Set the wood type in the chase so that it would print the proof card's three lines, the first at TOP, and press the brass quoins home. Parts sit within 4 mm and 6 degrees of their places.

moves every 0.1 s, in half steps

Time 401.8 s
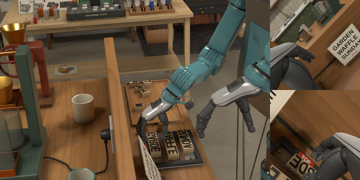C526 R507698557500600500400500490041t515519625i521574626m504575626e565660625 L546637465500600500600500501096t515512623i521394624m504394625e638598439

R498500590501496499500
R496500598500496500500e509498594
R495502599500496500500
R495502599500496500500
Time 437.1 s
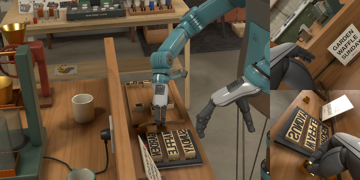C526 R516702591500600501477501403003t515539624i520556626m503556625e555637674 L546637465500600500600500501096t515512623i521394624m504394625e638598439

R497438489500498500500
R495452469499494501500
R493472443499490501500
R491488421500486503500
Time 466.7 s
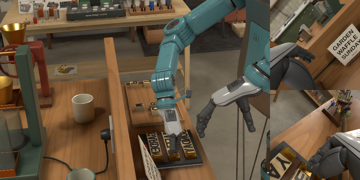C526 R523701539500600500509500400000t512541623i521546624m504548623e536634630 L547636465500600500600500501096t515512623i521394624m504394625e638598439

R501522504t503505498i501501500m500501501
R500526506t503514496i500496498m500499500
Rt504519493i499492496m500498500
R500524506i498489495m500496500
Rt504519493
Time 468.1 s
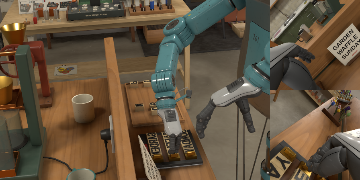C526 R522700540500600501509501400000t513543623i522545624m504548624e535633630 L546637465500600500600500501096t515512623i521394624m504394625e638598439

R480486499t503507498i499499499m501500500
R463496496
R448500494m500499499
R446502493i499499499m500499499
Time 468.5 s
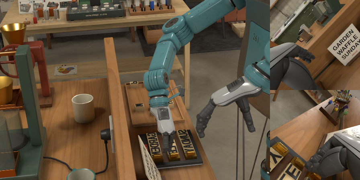C526 R515699539500600500509500400000t513542624i521546624m504549625e534632627 L546637465500600500600500501096t515512623i521394624m504394625e638598439

R456504497i499498499
R473508498
R489514500t503506499i500500499m500499500
R499516499t502501500i501503501m500501501
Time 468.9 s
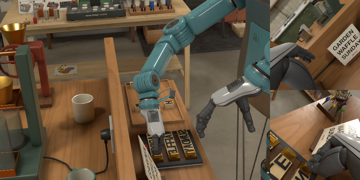C526 R509700539500600500509500400000t512542624i521546624m504549624e535632623 L546637465500600500600500501096t515512623i521394624m504394625e638598439

R500516500t502500499i501504501
R500520503t502503499i500502501
R498526504t503510497i500498499m500499500
R500526506t504518493i499493496m500497499
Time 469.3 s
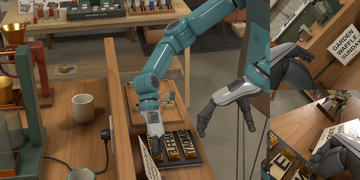C526 R509701538500600499509499400000t512540624i521546624m504548624e535632622 L547636465500600500600500501096t515512623i521394624m504394625e638598439

R500526506t504514495i499496498m500498499
Rt505520492i498488495m500494498
hold
Rt505520492m501495498
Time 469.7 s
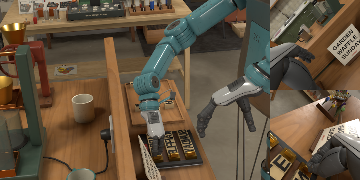C526 R509701538500600499509499400000t512541624i520545624m504547624e535633622 L547636465500600500600500501096t515512623i521394624m504394625e638598439

hold
hold
R498518507t505520492
R498506507t505509496i501500500m500504501
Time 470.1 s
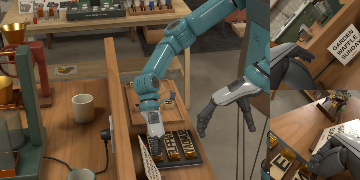C526 R509701538500600500509500400000t512541624i520544623m505547624e535633622 L547637465500600500600500501096t515512623i521394624m504394625e638598439

R498488507t504489500i502521504m499515502
R501466504t503475501i501532502m500526502
R510452502t503474502i502530500m500526501
R521448502t500483500i500517499m500517500e484472526
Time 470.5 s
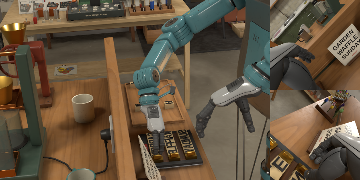C526 R510695539500600500509500400036t515522625i521573626m504571626e533630625 L546637465500600500600500501096t515512623i521394624m504394625e638598439

R532434502e481466532
R540420504i499502500m500503500e482462534
R537428504
R528448504t500499500
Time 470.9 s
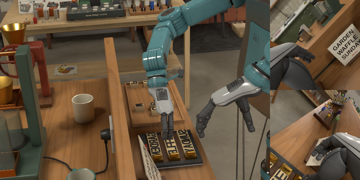C526 R517680539499600500509500400049t515515624i521579626m504579626e530623632 L546636465500600500600500501096t515512623i521394624m504394625e638598439

R516474502
hold
hold
hold
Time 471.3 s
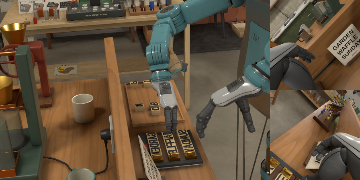C526 R519677539500600500509500400050t515514624i521579626m504579626e529621633 L546637465500600500600500501096t515512623i521394624m504394625e638598439

R500500500
hold
hold
hold
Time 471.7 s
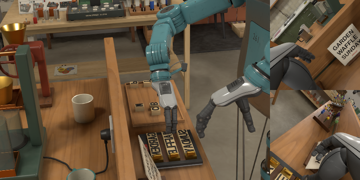C526 R519676539500600500509500400050t515514624i521579626m504579626e529621633 L546637465500600500600500501096t515512623i521394624m504394625e638598439

hold
hold
hold
hold
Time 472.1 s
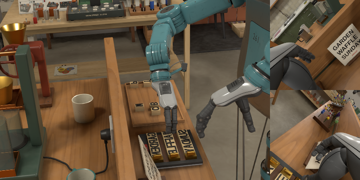C526 R519676539500600500509500400050t515514624i521579626m504579626e529621633 L546637465500600500600500501096t515512623i521394624m504394625e638598439

done
